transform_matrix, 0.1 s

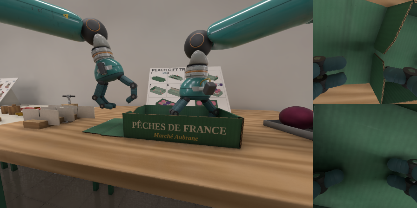R 496 -23 8, 0 1 -100, -34 94 1, 54, tips 0 -35 133, 12 36 136, -12 36 136. L 484 205 71, 7 -30 -95, 14 -94 30, 44, tips 0 31 129, 12 -30 131, -12 -30 131. Base. Camera 177 19 117, 97 21 -12, 21 -98 0
right matrix: -0.941 -0.338 -0.004 0.496 -0.338 0.941 0.013 -0.023 -0.001 0.014 -1.000 0.008; gripper: 0.054; thumb: 0.000 -0.035 0.133; index: 0.012 0.036 0.136; middle: -0.012 0.036 0.136
left matrix: 0.987 0.145 0.067 0.484 0.158 -0.941 -0.298 0.205 0.020 0.304 -0.952 0.071; gripper: 0.044; thumb: 0.000 0.031 0.129; index: 0.012 -0.030 0.131; middle: -0.012 -0.030 0.131
base: 0.000 0.000 0.000

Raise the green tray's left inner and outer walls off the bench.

right matrix: -0.942 -0.334 -0.008 0.496 -0.334 0.942 -0.006 -0.023 0.010 -0.003 -1.000 -0.007; gripper: 0.061; thumb: 0.000 -0.035 0.134; index: 0.012 0.042 0.139; middle: -0.012 0.043 0.139
left matrix: 0.974 0.213 0.079 0.498 0.224 -0.957 -0.186 0.247 0.036 0.199 -0.979 0.055; index: 0.012 -0.030 0.130
